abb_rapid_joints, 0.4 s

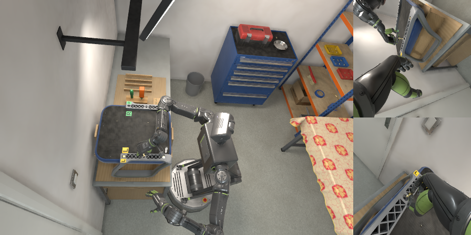R joints 103 21 -81 98 69 -88 67, 511 -5 1088, 1 -1 -100, 99 16 1, 0, tips 18 34 106, 19 55 108, 7 44 68, -10 41 60, -21 40 55. L joints 68 69 -38 103 107 -77 -71, 488 306 1104, 58 0 -81, 2 100 1, 73, tips 15 -3 125, 21 -91 126, 4 -91 125, -13 -91 122, -27 -92 108. Torso joints 391. Base. Camera 567 560 2486, -19 -50 -84, -98 15 13
T_ROB_R: MoveAbsJ [102.8,21.0,-80.9,98.4,68.5,-88.3,67.4], vmax, fine, tool0;
T_ROB_R: g_MoveTo 0.2;
T_ROB_R: Set_thumb [17.6,34.3,106.3];
T_ROB_R: Set_index [19.2,55.0,107.8];
T_ROB_R: Set_middle [6.6,44.1,67.6];
T_ROB_R: Set_ring [-9.8,41.3,60.5];
T_ROB_R: Set_little [-21.0,40.1,54.7];
T_ROB_L: MoveAbsJ [68.2,69.2,-37.8,102.5,106.8,-76.6,-70.9], vmax, fine, tool0;
T_ROB_L: g_MoveTo 73.2;
T_ROB_L: Set_thumb [14.6,-2.6,124.5];
T_ROB_L: Set_index [21.3,-90.9,125.5];
T_ROB_L: Set_middle [3.9,-90.7,125.5];
T_ROB_L: Set_ring [-12.6,-91.3,121.5];
T_ROB_L: Set_little [-27.3,-92.3,108.1];
Set_torso [391.1];
Set_base [0.0,0.0,0.0];

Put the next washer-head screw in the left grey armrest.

T_ROB_R: MoveAbsJ [102.6,20.8,-81.0,98.2,68.1,-88.0,67.7], vmax, fine, tool0;
T_ROB_R: g_MoveTo 0.0;
T_ROB_R: Set_thumb [17.8,36.8,104.6];
T_ROB_R: Set_index [18.8,52.2,106.6];
T_ROB_R: Set_middle [5.8,44.1,67.3];
T_ROB_R: Set_ring [-10.0,41.7,59.9];
T_ROB_R: Set_little [-21.2,40.2,54.2];
T_ROB_L: g_MoveTo 72.9;
T_ROB_L: Set_thumb [14.6,-1.8,124.7];
T_ROB_L: Set_index [21.4,-90.9,125.5];
T_ROB_L: Set_middle [3.9,-90.9,125.5];
T_ROB_L: Set_ring [-12.6,-90.7,121.4];
T_ROB_L: Set_little [-27.3,-92.1,107.9];
Set_base [0.0,0.1,0.0];
